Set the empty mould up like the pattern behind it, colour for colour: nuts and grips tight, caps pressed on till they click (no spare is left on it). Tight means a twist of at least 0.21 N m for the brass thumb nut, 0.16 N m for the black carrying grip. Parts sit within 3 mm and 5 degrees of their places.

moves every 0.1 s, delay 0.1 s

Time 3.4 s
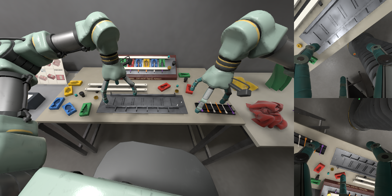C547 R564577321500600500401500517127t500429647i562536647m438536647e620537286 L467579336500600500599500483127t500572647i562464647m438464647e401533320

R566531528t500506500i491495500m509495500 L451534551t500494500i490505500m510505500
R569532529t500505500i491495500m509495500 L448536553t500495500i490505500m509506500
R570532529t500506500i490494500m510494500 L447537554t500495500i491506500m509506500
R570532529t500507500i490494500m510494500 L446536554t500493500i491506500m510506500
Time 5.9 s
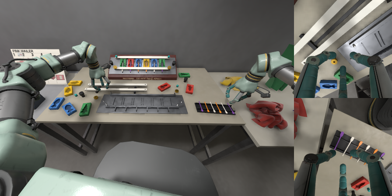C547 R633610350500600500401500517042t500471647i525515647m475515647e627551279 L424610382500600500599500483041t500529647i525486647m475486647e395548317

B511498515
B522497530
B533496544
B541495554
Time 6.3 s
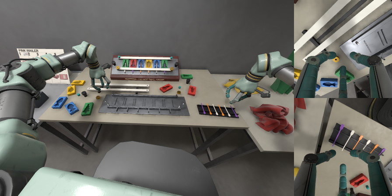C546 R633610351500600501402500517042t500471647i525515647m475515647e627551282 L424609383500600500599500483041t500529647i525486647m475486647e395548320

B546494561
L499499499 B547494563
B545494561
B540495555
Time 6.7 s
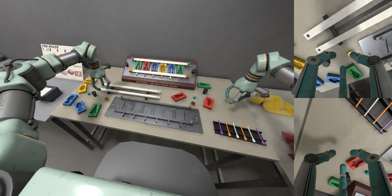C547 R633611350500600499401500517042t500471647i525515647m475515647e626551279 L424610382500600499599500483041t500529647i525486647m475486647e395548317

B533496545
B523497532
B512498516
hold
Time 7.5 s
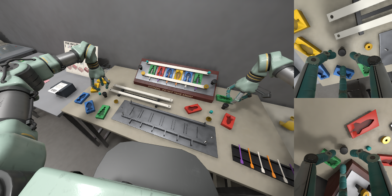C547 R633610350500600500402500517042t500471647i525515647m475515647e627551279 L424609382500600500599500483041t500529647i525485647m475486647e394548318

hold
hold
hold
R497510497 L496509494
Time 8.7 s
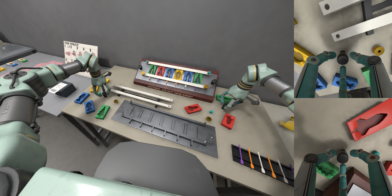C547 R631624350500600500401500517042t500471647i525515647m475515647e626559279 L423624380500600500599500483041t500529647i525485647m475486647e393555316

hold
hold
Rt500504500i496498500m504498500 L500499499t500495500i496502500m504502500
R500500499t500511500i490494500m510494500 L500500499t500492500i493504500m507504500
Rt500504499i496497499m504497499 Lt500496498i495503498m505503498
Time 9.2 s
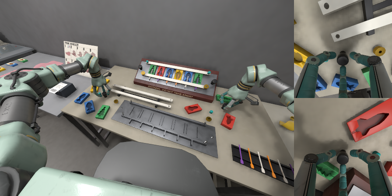C547 R632624350500600500401500517041t500472647i525514647m475514647e626559279 L423624380500600500599500483040t500527647i524486647m476486647e393556316

Rt500502500i498499500m502499500 Lt500497500i498502500m502501500
Rt500502499i498499499m502499499 Lt500496500m504502500
R499497498t500506499i493496498m507496498 L500497498t500497501i501499501m499499501
R499491498t500508497i490495496m510494496 L500490498t500499499i497502499m502501499
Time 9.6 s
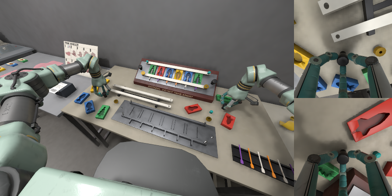C547 R632625350500600500401500517030t500477646i520511646m480512646e626559280 L423624380500600500599500483029t500522647i520488647m480489646e393556316

R499481498500499500500 L500481498500499500500t500497498i492505497m506504497
R497469496500493500500 L502469497500491500500i492505496
R495462493500483500500t500506498i492495497 L506461494500481500500i495503497m504503498
R490465487500467500500 L511465489500465500500i495502498
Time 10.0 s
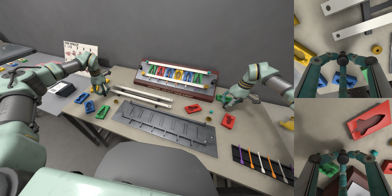C547 R631620350500600500401500516026t500479646i518511646m481511646e627557279 L423620380500600500599500485027t500521646i519489646m481489646e393553316

R487474483500454500500 L516475486500451500500m504501498
R483485479500444500500 L518486484500442500500
R482493478500440500500 L520494483500438500500i495503498m505502498
R481497478500438500500 L520497483500437500500t500496498i494504497m506503498
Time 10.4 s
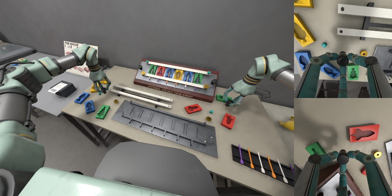C547 R628611346500600500404500472027t500479646i518510646m481511646e630551275 L427611377500600500595500531027t500521646i519489646m481489646e392550315

R481499478500438500500 L520498482500436500500t500495498i493505497m507503498
R482499478500438501500 L520499482499436500500
R482498478499439501500 L520499483500436500500i493504497
R482498478499439500500 L520499483500436500500
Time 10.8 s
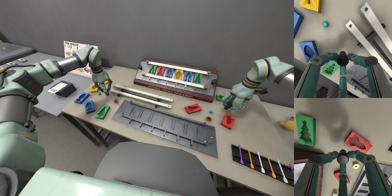C547 R622611339500600500444501417027t500479646i518510646m481511646e634549269 L433610371500600500552500585027t500521646i519489646m481489646e391553314

R481499478500438500500 L520499483500436500500e504517502
R482499478500438500500 L520499483500436500500e506519503
R482499478500438501500 L520499482499436500500
R482498478500438500500 L520498483500436500500
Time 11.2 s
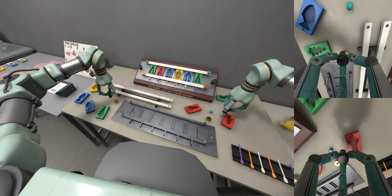C547 R616611332500600500510500400027t500479646i518510646m481511646e636547264 L440610366500600500483500599027t500521646i519489646m481489646e391558315

R482498478500438500500 L520499483500436500500
R481499478500438500500 L520499483500436500500
R482498478499439501500 L520499483500436500500
R481499478499439501500 L520499483500436500500e509510505
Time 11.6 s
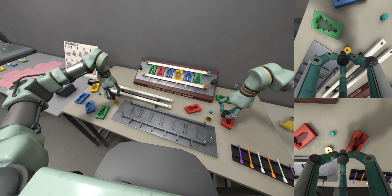C547 R610611326500600500571500430027t500479646i518510646m481511646e637545261 L447611361500600500423500564027t500521646i519489646m481489646e393563316

R482498478500439500500 L519499483500436500500e508505505
R481499478500438500500 L520499483500436500500e509503506
R482498478500438500500 L519501483500437500500e509507505
R482498478500438500500 L517507484499443500500e510514504
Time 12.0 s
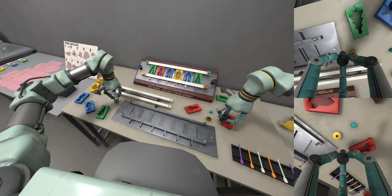C547 R604611319500600500600500491027t500479646i518510646m481511646e639543258 L453611356500600500400500497027t500521646i519489646m481489646e396566317

R482498478500438500500 L514514487500453500500
R481499478500438500500 L509513491500469499500
R481499479499438500500
R481499479499438500500 L501502498
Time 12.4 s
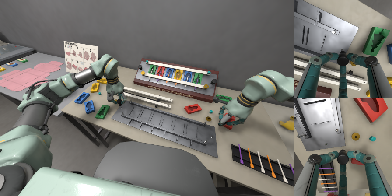C547 R598611312500600500582499557027t500479646i518510646m481511646e639541256 L458614351500600500417500445027t500521646i519489646m481489646e398571318

R481499478499439500500 Lt500497499i495502498m504502498
R482499478500439501500 L499499499500500500500
R482501478500440501500e499493500
R484507481500446501500
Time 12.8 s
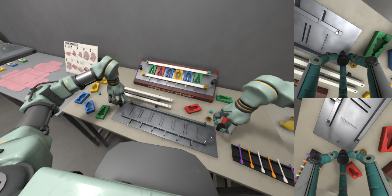C547 R592611306500600500527500596027t500479646i518510646m481511646e639540255 L459615351500600500420500440027t500521646i519489646m481489646e399572318

R487513484500455500500
R491512489500471500500
hold
hold
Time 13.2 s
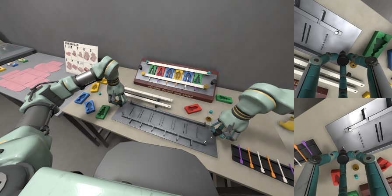C547 R588615301500600500473500596027t500479646i518510646m481511646e639539255 L458615351500600500420500440027t500521646i519489646m481489646e398572318

hold
R500499499500499500500
L500499499
hold
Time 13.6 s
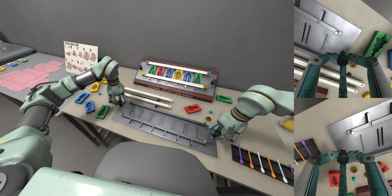C547 R587615300500600500469500595027t500479646i518510646m481511646e639540255 L458615351500600500420500440027t500521646i519489646m481489646e398572317

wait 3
L499499499
hold
hold
R500500500t500511496i487494494m513492494 L499500500t500494498i492505497m508503497
R500503501500501499500t500515493i481491490m518489490 L499503500t500491496i488507495m512505495
R500507501500503499500i481490489 L499507500500503500500i488507494m512506494
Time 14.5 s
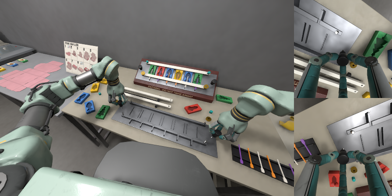C547 R588615300500600500468500595026t500479646i518510646m481511646e639540255 L458616351500600500420500440027t500521646i519489646m481489646e398572317

R500510500500507500500m519489490 L499510500500506500500
R499510500500513500500 L499509499500513500500
R499507499500521500500t500512495i485491492m517491492 L500507499500520500500m511506495
R499504499500531500500t500510496i488493494m514492493 L500504499500531500500
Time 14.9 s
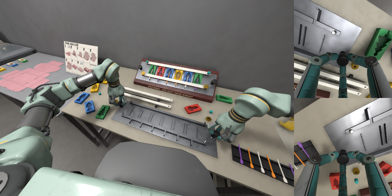C547 R588619301500600500477500597025t500480646i517511646m481510646e639541256 L458619352500600500415500447026t500520646i519489646m482489645e398573317

R500503499500540500500 L500502499500540500500
R500502500501546500500 L499502499501546500500
R500502500501549500500t500511495i486492493m516491492 L500502499501549500500t500490496i486508493m513507494
R500502499501549500500t500513494i484491491m518490491 L500502499500550500500t500489495i484509492m515508493
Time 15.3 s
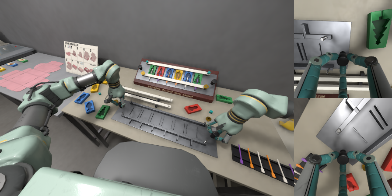C547 R588620301500600500521500598026t500479646i518510646m481511646e639544256 L458620352500600500401500488026t500520646i519489646m482489645e398571317

R500503499500550500500t500515493i482490490m519489489 L500501500500550500500t500487494i482510491m517509492
R499502500500550500500 L500502500500550500500
R499502500500550500500e499505503 L500502499500550500500
R500502499500550500500m519489490 L500502499500550500500
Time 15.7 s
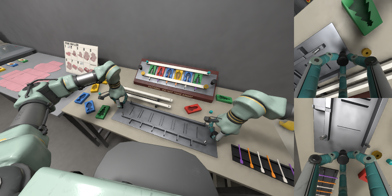C547 R588621301500600500570500572025t500480646i517510646m481510646e640547256 L458621352500600500410500543025t500520645i518489646m482490646e397568318

R500502500501551500500 L500501499500551500500
R500501500501558500500 L500501499500558500500t500490495i485508492m514506493
R500501500500566500500 L500501499500566500500t500491496i487507494m512505494
R500500500500573500500 L500501499500572500500
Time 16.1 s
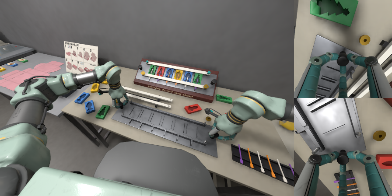C547 R588622301500600500598500520025t500480646i517510646m481511646e640549256 L459622352500600500450500587025t500520645i518489646m482490646e397564319

R500500500500576500500 L500501499500575500500t500489495i485508492m514506493
R500500500500577500500 L500500499500577500500t500488494i484510491m516507492
R500500499500577500500 L500500499500577500500i483510491m517508492
R500500499500577500500 L500500498500577500500
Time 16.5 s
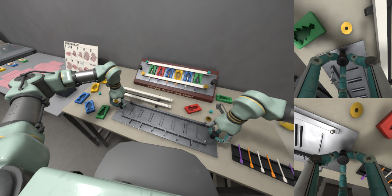C547 R588622301500600500580500440025t500480646i517510646m481511646e640553255 L459622352500600500531500595025t500520645i518489646m482490645e397559319

R500500499500577500500e500510499 L500500498500577500500t500488495
R500500499500577500500 L499500498500577500500
R500500499500577500500 L499500498500577500500
R499500499500577499500 L499500498500577500500
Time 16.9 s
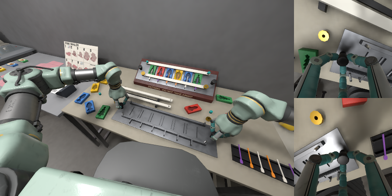C547 R588622301500600500507500400025t500480646i517510646m482511646e640556254 L459622352500600500592500539025t500520645i518489646m482490645e397554319

R499500499500577499500 L499500499500577500500
R499500499500577500500 L499500499499577500500
R499500499500577500500e499509501 L499500499499577500500
R499500499500577500500 L499500499500577500500
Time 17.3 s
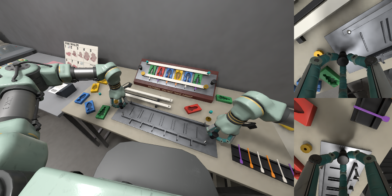C547 R588622301500600500429500429025t500480646i518510646m482511646e640560254 L458622352500600500590500455025t500520645i518489646m482490645e397549320

R499500499500577500500 L499500499500577500500
R499500499500577500500 L499500499500577500500
R498500499500577500500 L499500499500577500500
R498500499500577500500 L499500499500577500500
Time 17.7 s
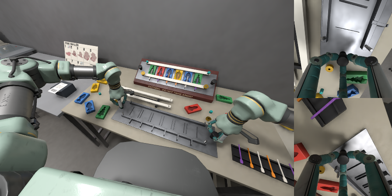C547 R588622301500600500400500508025t500480646i518510646m482511646e640563253 L458622352500600500525500403025t500520645i518489646m482490645e398545320

R498500499500573500500 L499500500500573500500
R498500500500553500500 L499500500500553500500
R499500500500530500500 L499500500500530500500
hold
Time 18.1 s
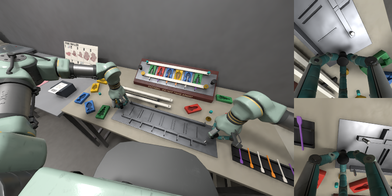C547 R588622301500600500431500573025t500480646i518510646m482511646e639567253 L458622352500600500453500412025t500520645i518489646m482490645e399541320

hold
hold
L499500499
R499500500500499500500t500507497i490495496m510494496 Lt500494497i491506496m509504496
R499499500500497500500t500499500i499500500m501500500 L500500499500497500500t500499500i499500500m501500500
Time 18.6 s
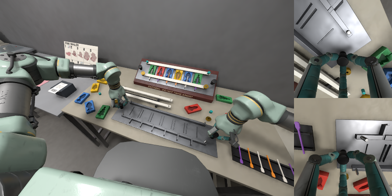C547 R588622301500600500436500577025t500480646i518510646m482511646e639568253 L458622352500600500448500415025t500520645i518489646m482490645e399541320

R499499500500492500500t500499500i501501500m499501500 L500499499500492500500t500502500i501499500m499499500
R500499500500485500500t500498500i502502500m498502500 L500499499499484500500t500503500i502499500m498499500
R500499500500470500500t500497500i503502500m497502500 L500499500500469500500t500504500i503498500m497498500
R500499500500450500500t500495500i505503500m495503500 L500499500500450500500i503498500m497499500
